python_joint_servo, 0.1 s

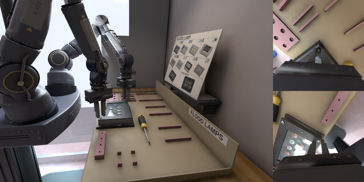R joints -39 35 -17 133 -21 24 99, 301 -90 75, 0 0 -100, -81 -58 0, 17. L joints 6 44 25 108 -52 50 -78, 434 117 73, 0 0 -100, 73 -68 0, 17. Torso joints 531. Base. Camera 369 -672 365, 15 94 -30, 99 -15 2
right.servo_j([-0.688, 0.609, -0.295, 2.313, -0.374, 0.413, 1.734])
right.gripper.move(0.017)
left.servo_j([0.113, 0.772, 0.443, 1.888, -0.913, 0.865, -1.365])
left.gripper.move(0.017)
torso.move(0.531)
base.move(0.000, 0.000, 0.000)

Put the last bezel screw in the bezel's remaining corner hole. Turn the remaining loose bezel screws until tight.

right.servo_j([-0.567, 0.486, -0.251, 2.310, -0.438, 0.520, 1.490])
left.servo_j([0.176, 0.684, 0.463, 1.902, -0.853, 0.898, -1.408])
